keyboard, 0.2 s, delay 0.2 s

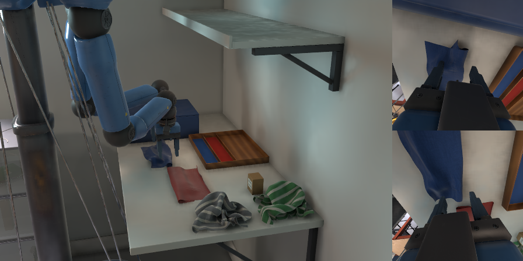R -118 657 1496, 0 100 0, 97 0 23, 56. L -157 657 1666, 0 100 0, 97 0 23, 63. Base. Camera 709, 0 35 94, 100 1 0

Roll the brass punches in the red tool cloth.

R> d3 s4 e3 L> d1 r6 s1 x3
